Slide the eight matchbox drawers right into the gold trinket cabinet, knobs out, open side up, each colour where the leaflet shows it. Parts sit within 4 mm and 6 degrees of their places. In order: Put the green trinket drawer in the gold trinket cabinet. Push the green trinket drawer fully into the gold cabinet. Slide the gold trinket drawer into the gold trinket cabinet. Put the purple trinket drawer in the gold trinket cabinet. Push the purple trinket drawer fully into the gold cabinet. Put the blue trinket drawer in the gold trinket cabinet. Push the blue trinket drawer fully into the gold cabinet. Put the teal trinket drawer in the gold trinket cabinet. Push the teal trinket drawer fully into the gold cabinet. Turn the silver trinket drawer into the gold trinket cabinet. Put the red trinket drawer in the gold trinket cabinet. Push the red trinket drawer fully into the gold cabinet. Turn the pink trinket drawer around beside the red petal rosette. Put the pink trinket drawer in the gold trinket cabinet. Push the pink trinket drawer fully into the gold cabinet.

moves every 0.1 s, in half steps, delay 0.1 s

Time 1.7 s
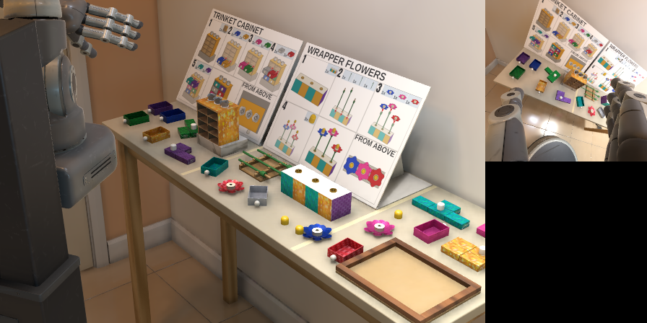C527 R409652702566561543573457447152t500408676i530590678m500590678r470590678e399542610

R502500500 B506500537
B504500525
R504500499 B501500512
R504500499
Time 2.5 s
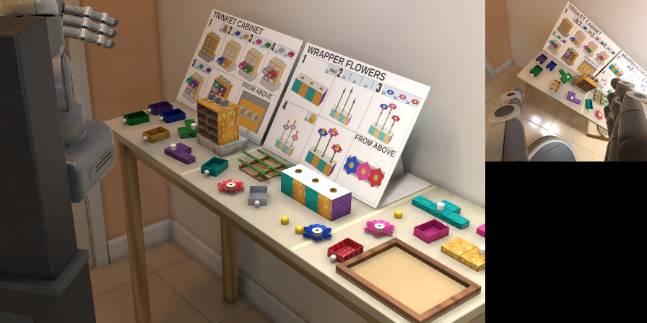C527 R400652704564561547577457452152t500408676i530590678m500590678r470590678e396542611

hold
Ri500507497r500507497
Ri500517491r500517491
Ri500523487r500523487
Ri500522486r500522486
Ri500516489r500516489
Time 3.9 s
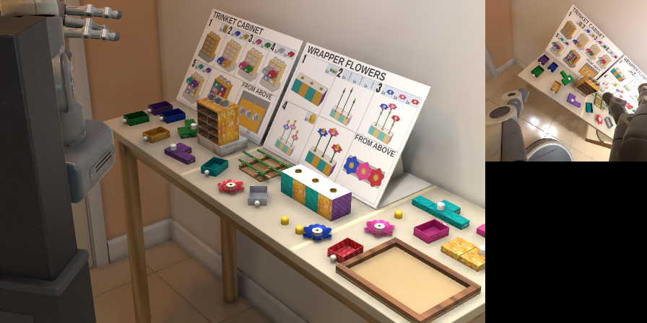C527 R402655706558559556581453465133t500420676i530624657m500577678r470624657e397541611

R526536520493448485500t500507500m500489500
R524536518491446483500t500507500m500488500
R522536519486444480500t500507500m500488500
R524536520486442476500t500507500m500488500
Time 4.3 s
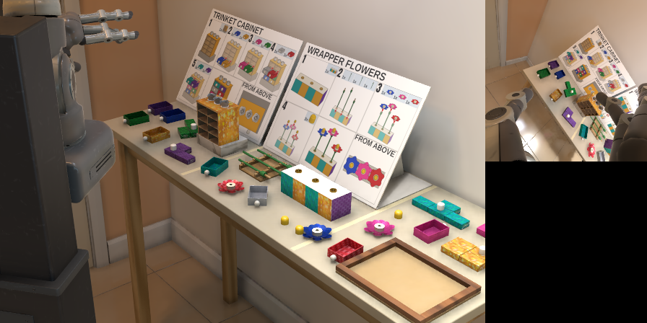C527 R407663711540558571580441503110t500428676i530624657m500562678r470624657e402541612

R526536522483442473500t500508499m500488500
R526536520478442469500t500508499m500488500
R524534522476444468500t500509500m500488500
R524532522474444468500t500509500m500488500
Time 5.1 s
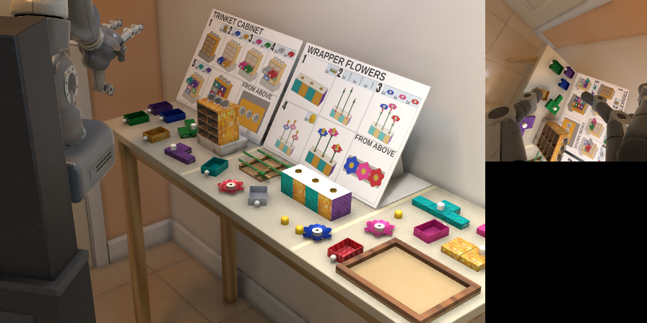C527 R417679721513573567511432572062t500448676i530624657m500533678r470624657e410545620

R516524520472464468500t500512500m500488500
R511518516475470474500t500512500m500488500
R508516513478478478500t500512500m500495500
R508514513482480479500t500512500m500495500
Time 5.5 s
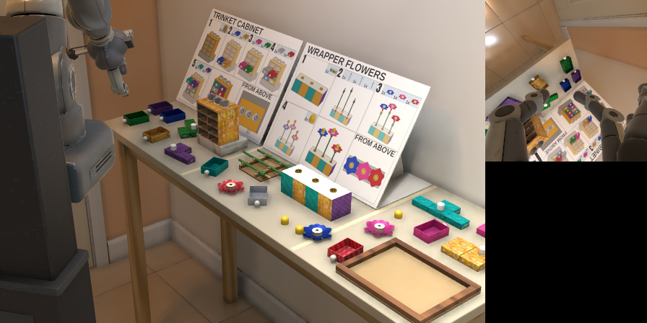C527 R420683724514582555480448583035t500461676i530624657m500520678r470624657e398549626

R509516515479478475500t500512500
R513522516472474468500t500512500
R511524518467472465500t500509500
R512524520467474463500t500505498i500498502m500490496r500498502e418564539
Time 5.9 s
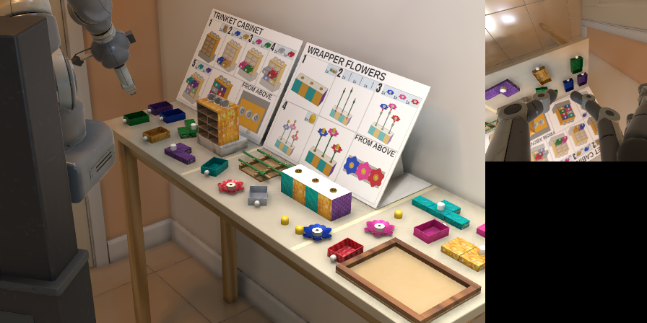C527 R422687727521587544457468585021t500473676i530624657m500518678r470624657e380559632

R513522518469476465500t500504500i500501500m500500499r500501500e431564535
R510518512477482474500t500504499i500500501m500495498r500500501
R506512509485490482500t500510497i500494505m500488495r500494505
R503504504492496491500t500501500i500499501m500501501r500499501
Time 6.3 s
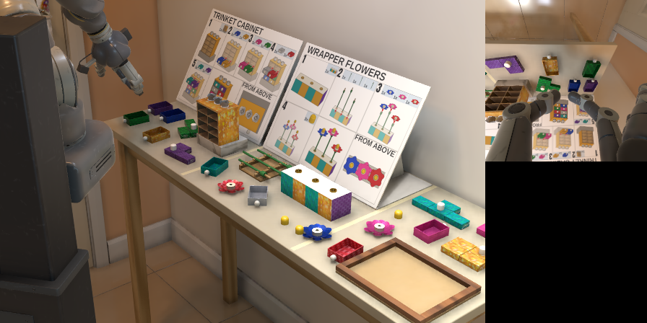C527 R424692730536588529439498579006t500480675i530623659m500510675r470623659e369569638

Rt500506499i500499501m500495499r500499501
Rt500498502i500505496m500510504r500505496
Ri500504496r500504496
R500504500i500503497r500503497
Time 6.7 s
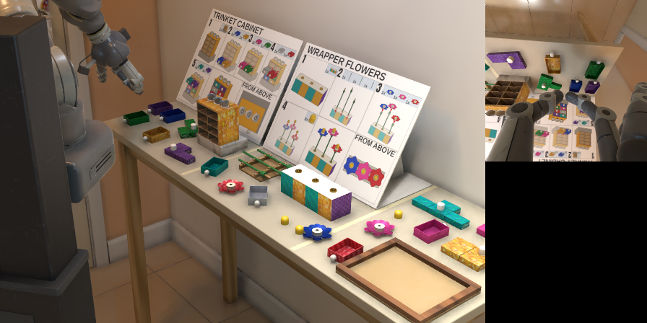C527 R424692730537588529439500579008t500482675i530622659m500514677r470622659e368570638

R502516498i500503497r500503497
R505532493i500504496r500504496
R506550489502500500500m500501500
R505564485504500499500i500505496r500505496
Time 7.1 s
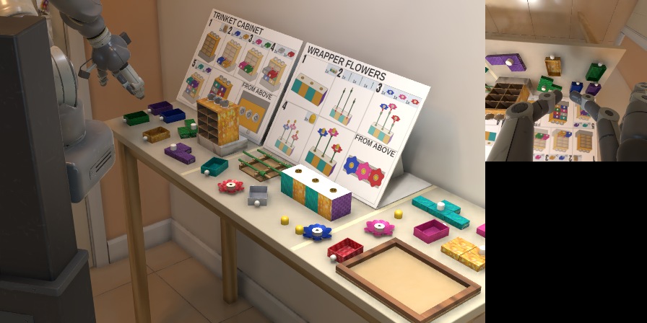C527 R425697729537588529439500579012t500481676i530622660m500517678r470622660e368573641

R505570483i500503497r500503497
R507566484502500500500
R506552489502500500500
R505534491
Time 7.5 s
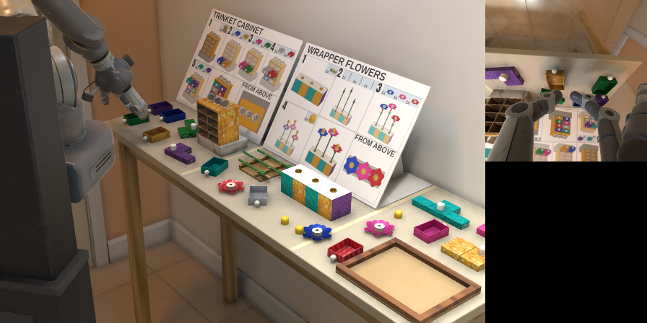C527 R427712726538588530439499579013t500481676i530624657m500517678r470624657e368580646

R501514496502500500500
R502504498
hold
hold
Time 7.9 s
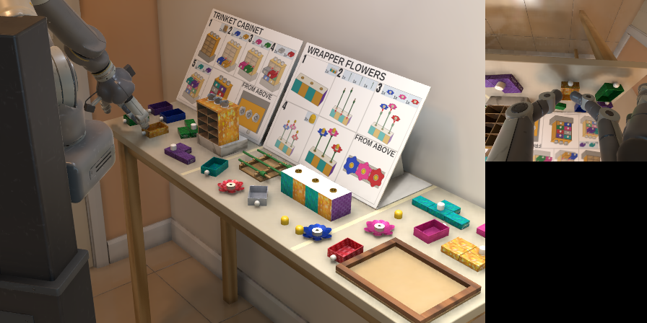C527 R427715725538587531439498579013t500481676i530624657m500517678r470624657e367581646

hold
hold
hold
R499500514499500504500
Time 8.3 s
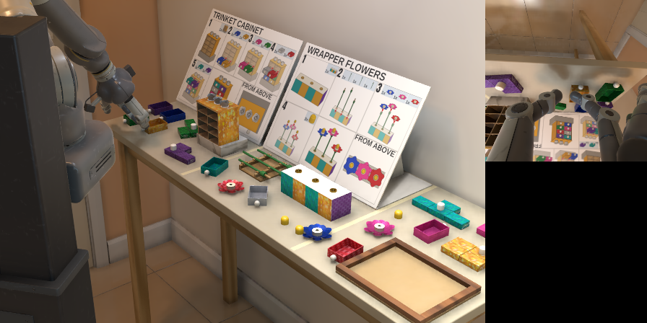C527 R427715725538587531439498579013t500481676i530624657m500517678r470624657e368581646

R497500531498500511500
R498502545497500517500
R499504553496500523500
R503514550497500519500
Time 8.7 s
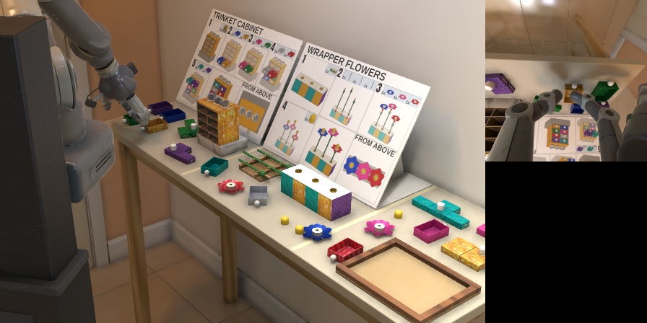C527 R426715733530591529440494580013t500481676i530624657m500517678r470624657e380581651

R507524541498500511500
R507530525
R508526513t500504500m500496500
R509528505m500495500
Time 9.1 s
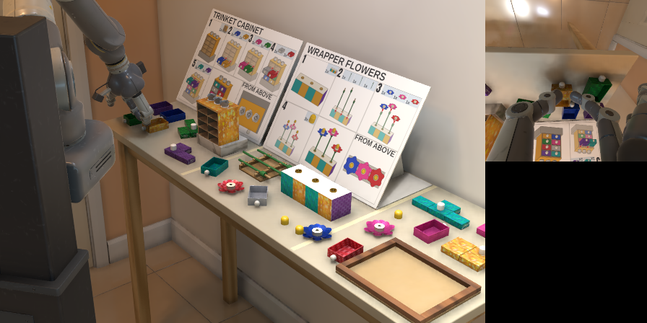C527 R427719740524593527440492580011t500483675i530624657m500517678r470624657e386585656

R507530505
Rt500499503m500495500
Rt500499503m500496500
hold
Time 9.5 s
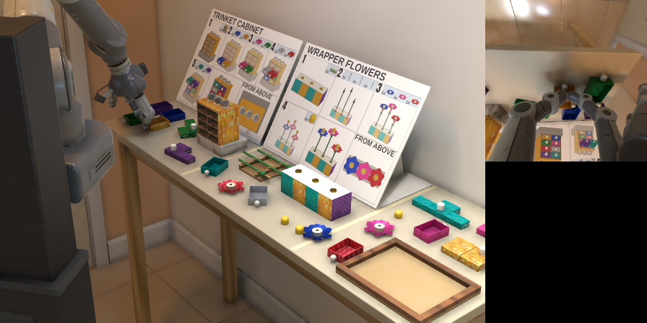C527 R428719741524593528440492580000t500490673i530624657m500512678r470624657e386586656

R504526501t500499503m500496501
Rt500499503
R504524501t500500502m500496500
R502512500t500499501m500494498
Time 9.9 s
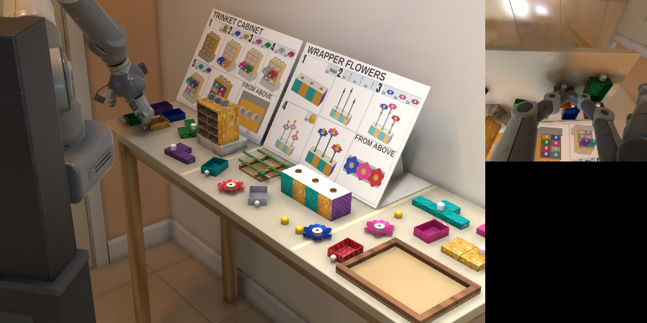C527 R428719741524593528440491580000t500491674i530624657m500510679r470624657e386586656

R499496494500498500500t500506497i500495505m500483492r500495505e495490495
R504472477t500513494i500493506m500473486r500493506e497466480
R513448457502498500500t500516493i500493506m500471484r500493506e502444467
R529452436503494495500i500490508r500490508e507436460
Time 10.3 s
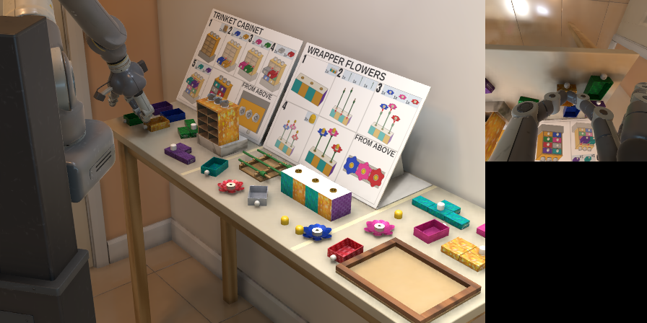C527 R430712734524592530438491578000t500491674i530615665m500508678r470615665e386579652

R543474421505492491500t500515492i500494505r500494505e514442463
R548492416506492489500i500495503r500495503
R550496416506492489500i500497502r500497502
R552498416505492491500i500496502r500496502
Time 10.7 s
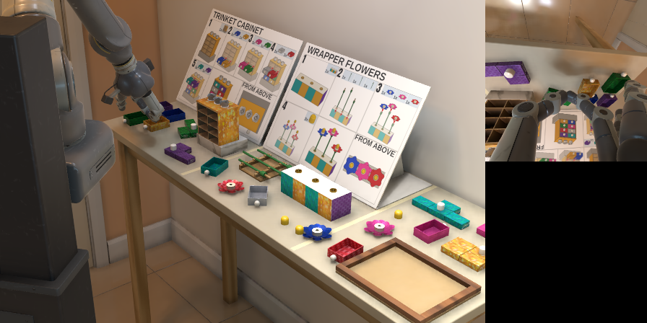C527 R439710718529589535433492574000t500492674i530609669m500508678r470609669e391567645

R554500415503492491500t500510495i500492505m500479489r500492505
R558502415501490492500t500503498i500492505m500488494r500492505
R557504419501490494500t500498500i500492505m500497498r500492505
R557514433502494498500t500498500i500500499m500498499r500500499
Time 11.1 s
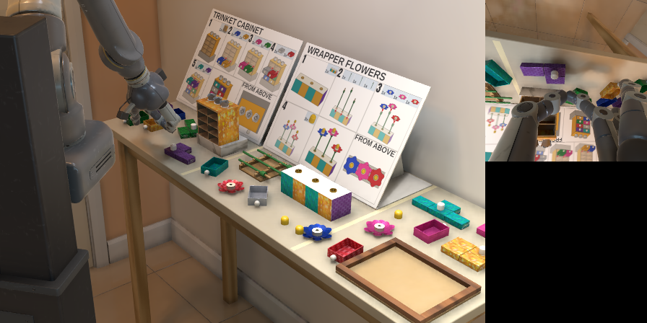C527 R453710698531586540427495568000t500489674i530600675m500509678r470600675e402561640

R554526450500496498500i500507495r500507495
R541532477503498495500
R524530498507498493500
R511518502i500503498r500503498
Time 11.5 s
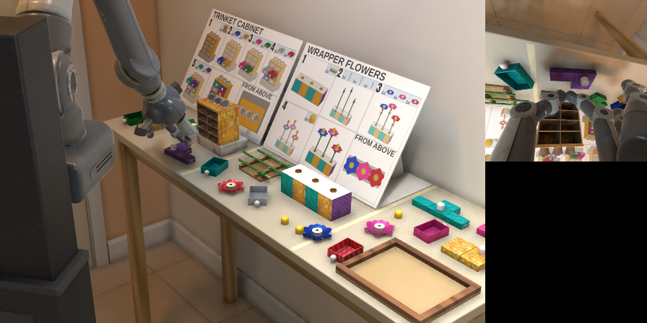C527 R461716694533584542426495567000t500488674i530607670m500509678r470607670e411565644

Ri500502498r500502498
R500500500i500502498r500502498
Ri500502499r500502499
hold
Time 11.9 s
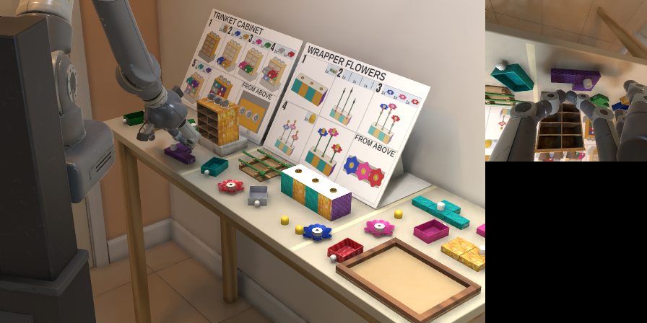C527 R461717694533584543426495567000t500488674i530609668m500509678r470609668e411565645

Rt500501500m500497499
R497496505t500500501i500501499m500498499r500501499
R488488512t500496501i500507495m500503500r500507495
R475484529500504500500t500492501i500513491m500508500r500513491
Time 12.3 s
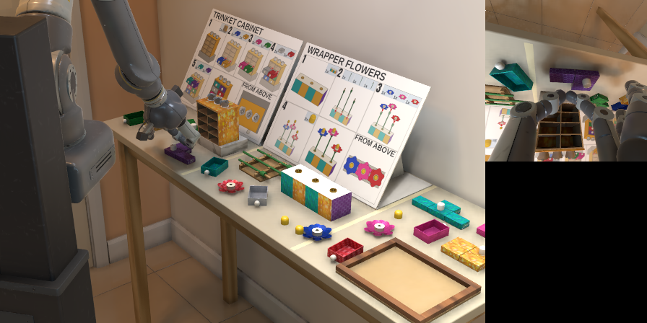C527 R459715696533584543426495567000t500486675i530614665m500510678r470614665e409565644

R458488548500508498500t500491500i500512491m500510500r500512491
R444494563498510498500t500494500i500508493m500507500r500508493
R434496573498510500500
R432498575498512500500
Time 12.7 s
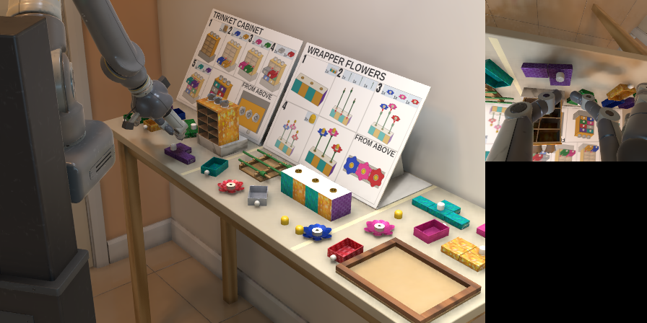C527 R449713708536584540430496572015t500479675i530624658m500518678r470624658e392568646

R434498577498512498500
R432496577500510498500t500501500m500499500
R432496575500510498500
R434496575500510500500
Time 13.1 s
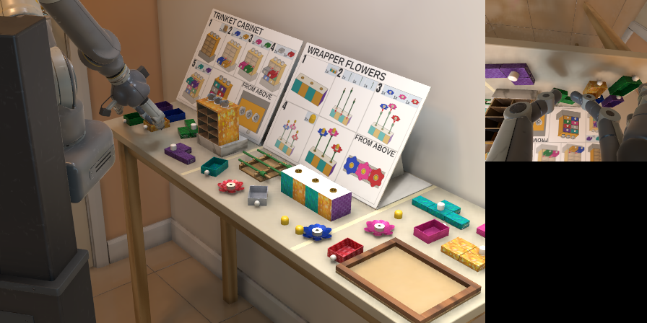C527 R434713725540585535437497578014t500480675i530625657m500518678r470625657e369580647

R432498577500510500500
R434498577498510498500
R434498575498512498500
R438500574500512500500e463578511
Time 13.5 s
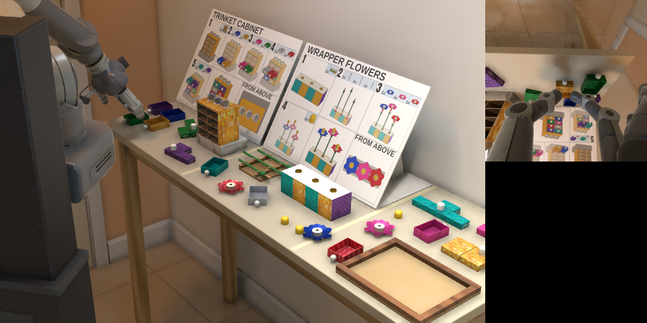C527 R419712741543585531444498583014t500480675i530625657m500517678r470625657e356596647

R445504571500508500500
R460508560
R476512547
R491510528502500502500
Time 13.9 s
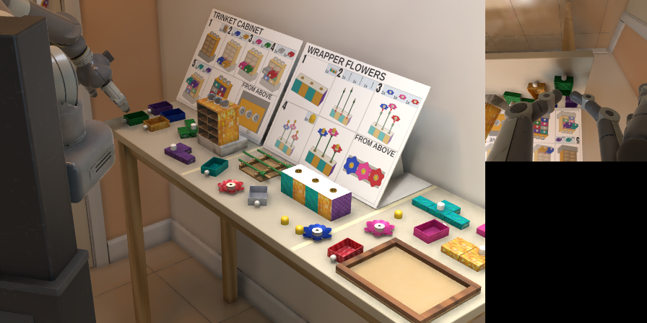C527 R409714755544585528447499585013t500480675i530625657m500517678r470625657e354609651

R500504510
hold
R500498500
hold
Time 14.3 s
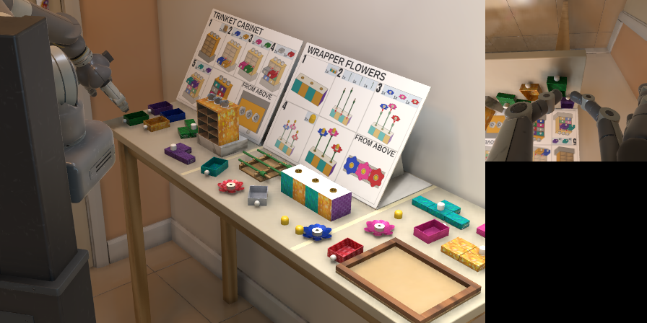C527 R409714756544585529448498585013t500480675i530625657m500517678r470625657e355610652

R505508503
R514524510
R519532513
R516532509
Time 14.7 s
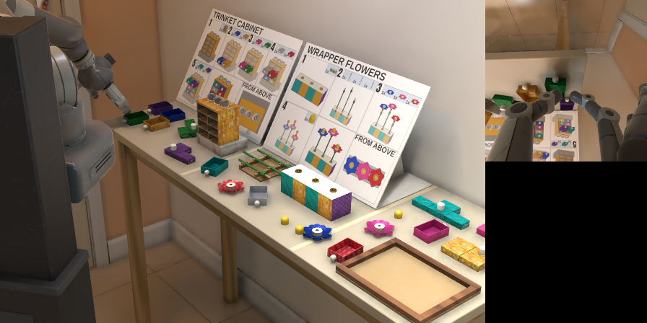C527 R411719758544585529448498585013t500480675i530625657m500517678r470625657e357613654

R509524505500500500500t500504500m500496500
R507516503
R505508503m500495500
Rt500504500m500495500
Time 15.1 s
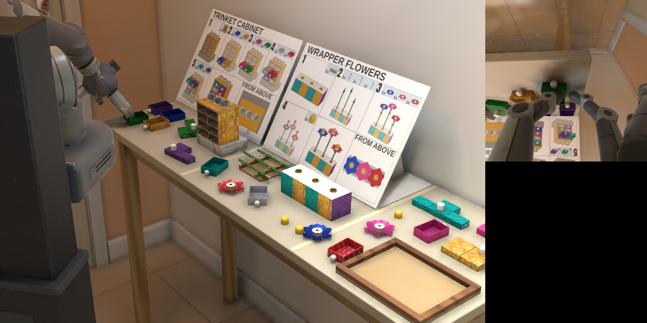C527 R413723759544585528448498585006t500483675i530625657m500514678r470625657e359617655

Rm500495500
Rt500504500m500495500
Rt500504500m500496500
Rt500499501m500499500
